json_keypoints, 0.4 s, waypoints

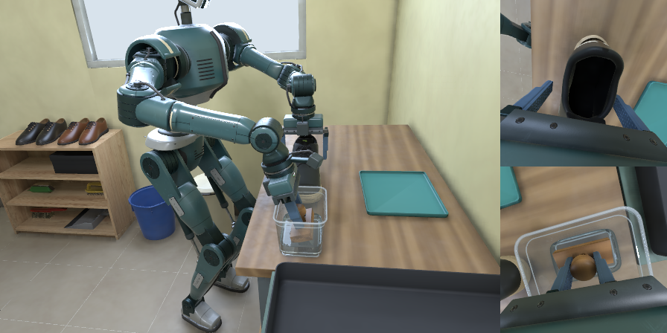R 584 -397 59, 29 10 -95, 29 -96 -1, 37. L 480 -99 79, 1 1 -100, 95 30 1, 110. Base. Camera 853 -1054 517, -46 78 -42, 87 48 -7
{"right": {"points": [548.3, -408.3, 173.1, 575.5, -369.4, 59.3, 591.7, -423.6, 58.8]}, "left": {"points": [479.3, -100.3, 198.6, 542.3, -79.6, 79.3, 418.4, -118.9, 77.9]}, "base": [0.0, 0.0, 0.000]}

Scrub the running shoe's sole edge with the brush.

{"right": {"points": [548.4, -408.3, 168.5, 579.8, -387.2, 54.2, 585.6, -406.3, 54.0]}, "left": {"points": [480.4, -100.0, 194.6, 543.3, -79.3, 75.2, 419.4, -118.6, 73.9]}, "base": [0.0, -0.1, 0.000]}
